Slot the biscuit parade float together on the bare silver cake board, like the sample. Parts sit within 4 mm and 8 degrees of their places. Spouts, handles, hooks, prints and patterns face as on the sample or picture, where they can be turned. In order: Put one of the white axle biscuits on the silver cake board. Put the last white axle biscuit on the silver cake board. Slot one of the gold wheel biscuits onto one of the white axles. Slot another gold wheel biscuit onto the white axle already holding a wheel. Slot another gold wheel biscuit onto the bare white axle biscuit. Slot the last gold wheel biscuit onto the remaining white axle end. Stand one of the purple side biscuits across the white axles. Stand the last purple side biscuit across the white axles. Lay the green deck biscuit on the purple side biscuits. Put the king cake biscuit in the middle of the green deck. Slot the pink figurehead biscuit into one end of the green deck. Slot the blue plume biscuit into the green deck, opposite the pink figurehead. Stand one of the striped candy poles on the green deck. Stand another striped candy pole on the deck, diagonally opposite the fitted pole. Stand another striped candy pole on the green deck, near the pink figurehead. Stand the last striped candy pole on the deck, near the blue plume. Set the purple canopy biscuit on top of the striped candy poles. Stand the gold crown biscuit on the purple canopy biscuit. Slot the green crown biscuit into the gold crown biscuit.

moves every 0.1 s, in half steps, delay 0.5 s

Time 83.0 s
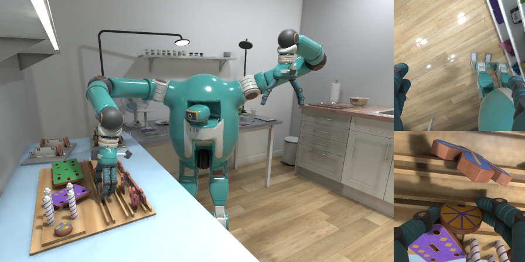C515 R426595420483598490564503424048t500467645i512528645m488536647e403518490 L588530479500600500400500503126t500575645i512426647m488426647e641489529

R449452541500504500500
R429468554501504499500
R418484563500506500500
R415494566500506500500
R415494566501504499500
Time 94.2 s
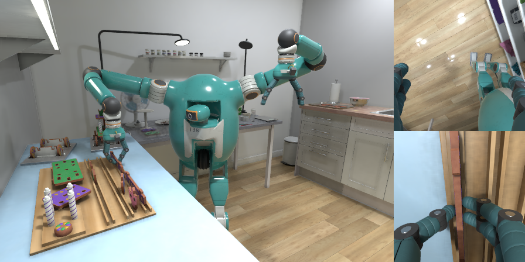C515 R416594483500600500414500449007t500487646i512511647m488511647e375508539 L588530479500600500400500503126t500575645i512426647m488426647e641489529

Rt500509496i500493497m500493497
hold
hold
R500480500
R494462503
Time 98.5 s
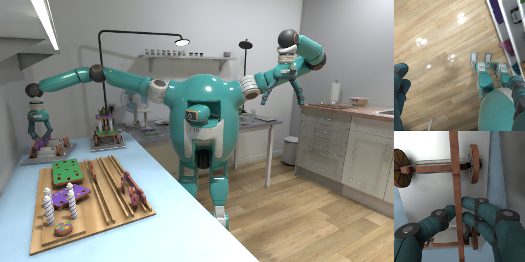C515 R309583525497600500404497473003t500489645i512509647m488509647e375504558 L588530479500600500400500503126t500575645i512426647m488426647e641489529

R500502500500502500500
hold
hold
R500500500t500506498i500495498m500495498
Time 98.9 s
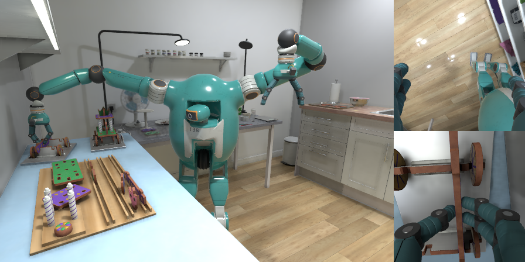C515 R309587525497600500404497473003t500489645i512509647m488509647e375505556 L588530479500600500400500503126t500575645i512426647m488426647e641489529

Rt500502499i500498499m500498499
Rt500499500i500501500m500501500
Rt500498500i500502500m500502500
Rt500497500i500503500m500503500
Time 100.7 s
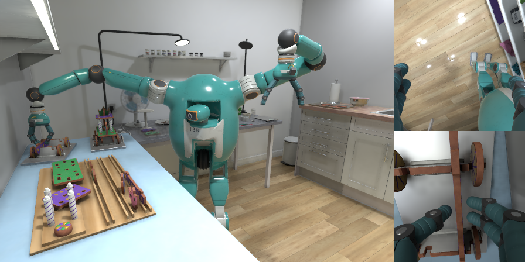C515 R310586525497600500403497474019t500481646i512518647m488517647e375505556 L588530479500600500400500503126t500575645i512426647m488426647e641489529

R553500462499462499500
R555500461497462497500
R555500461497464497500
R553500462498464496500
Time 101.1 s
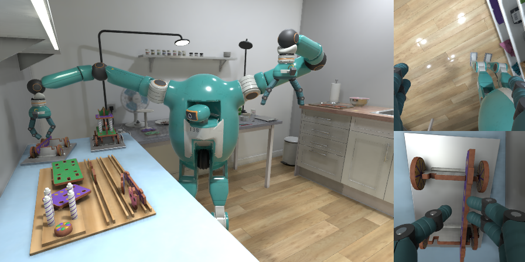C515 R316577520498600499408498460019t500481646i512518647m488517647e376502563 L588530479500600500400500503126t500575645i512426647m488426647e641489529

R553500462498462496500
R553498459498462496500
R552498461498464496500
R555500461498462496500
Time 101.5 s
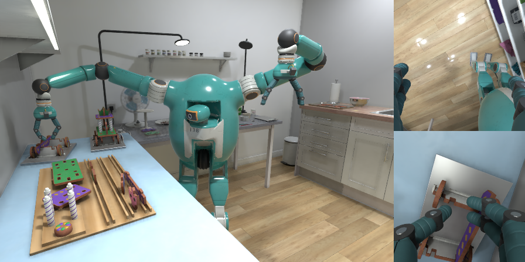C515 R328577512500600497424498435019t500481646i512518647m488517647e377501567 L588530479500600500400500503126t500575645i512426647m488426647e641489529

R555500461500462497500
R555500461500462497500
R555500461498464496500
R555500461498464496500
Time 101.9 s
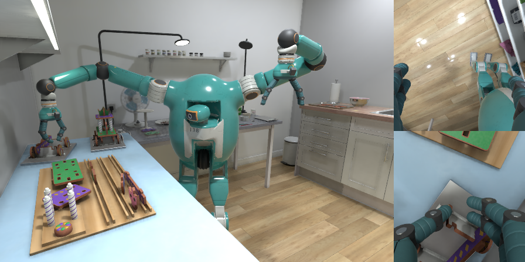C515 R340577503503600496445498416019t500481646i512518647m488517647e377501566 L588530479500600500400500503126t500575645i512426647m488426647e641489529

R553500459500462497500
R552500461500462497500
R555498461501462496500
R555498461501464496500
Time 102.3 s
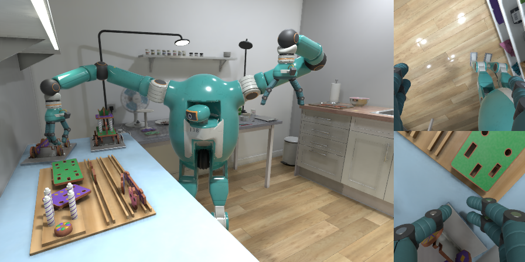C515 R352577494506600497472499404019t500481646i512518647m488517647e377501563 L588530479500600500400500503126t500575645i512426647m488426647e641489529

R555500461501464496500
R555500461501462496500
R553500459500462497500
R553500459501464499500
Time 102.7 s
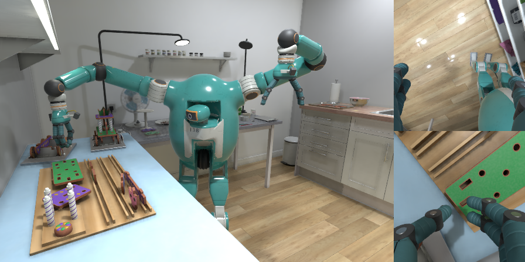C515 R364577486509600498501498400019t500481646i512518647m488517647e376502557 L588530479500600500400500503126t500575645i512426647m488426647e641489529

R555500461503464497500
R555500461503462497500e509504449
R555500461501462499500e509500446
R553498459500462497500e513504444
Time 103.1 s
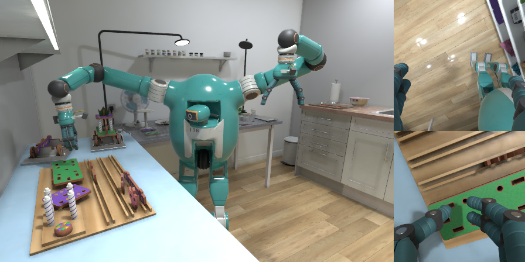C515 R376576477512599503529499404019t500481646i512518647m488517647e375504548 L588530479500600500400500503126t500575645i512426647m488426647e641489529

R555502461503464497500e516504444
R555498461503464497500e519504444
R555496461501462499500
R555502461503464500500
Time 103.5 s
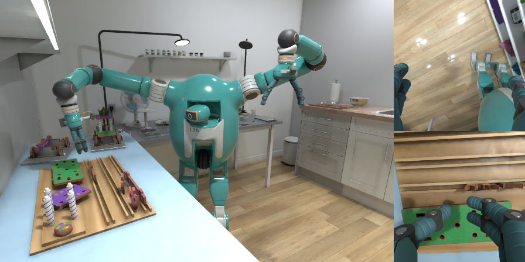C515 R389576469512599508555500416019t500481646i512518647m488517647e376505537 L588530479500600500400500503126t500575645i512426647m488426647e641489529

R556500459501464499500
R556500459503462497500
R555500461504462498500
R555500461503462500500
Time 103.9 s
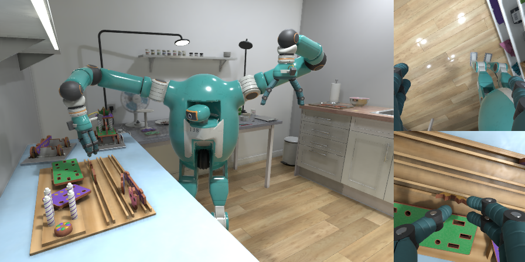C515 R401576460512599512576499436019t500481646i512518647m488517647e380506525 L588530479500600500400500503126t500575645i512426647m488426647e641489529

R556498462503462500500
R556498462503464500500
R555500461503464500500
R555500461503462500500e553502448
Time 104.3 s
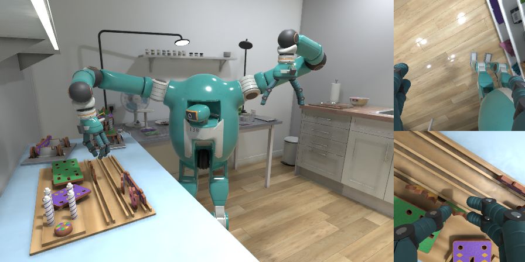C515 R413576451508598517592499460019t500481646i512518647m488517647e386508511 L588530479500600500400500503126t500575645i512426647m488426647e641489529

R555500461503462500500e556500454
R558500461501462501500
R556500462501464501500
R556504462501462501500
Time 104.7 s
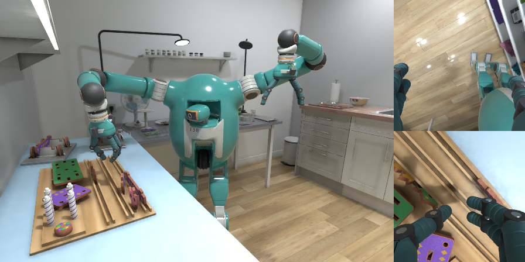C515 R425576443503598521599500488019t500481646i512518647m488517647e395511499 L588530479500600500400500503126t500575645i512426647m488426647e641489529

R555506461501464501500
R552522464501466501500
R544542470503470500500
R526548480501480501500
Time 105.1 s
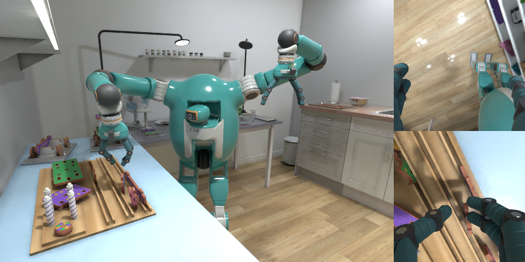C515 R437576434497597523599500517019t500481646i512518647m488517647e408511488 L588530479500600500400500503126t500575645i512426647m488426647e641489529

R510540492
R501524499
hold
hold
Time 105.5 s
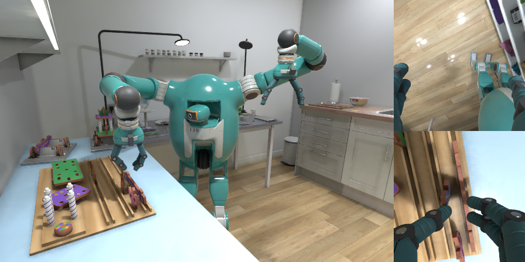C515 R449578425489597523590500543019t500481646i512518647m488517647e423515479 L588530479500600500400500503126t500575645i512426647m488426647e641489529

hold
R503516500
R504532498499498499500
R503538500e503512497
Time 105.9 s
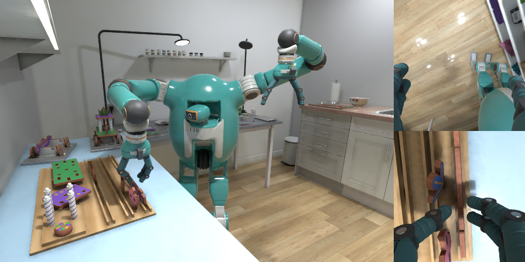C515 R452587423487596523586500551019t500481646i512518647m488517647e429520476 L588530479500600500400500503126t500575645i512426647m488426647e641489529

R500532500
R500518500
hold
hold
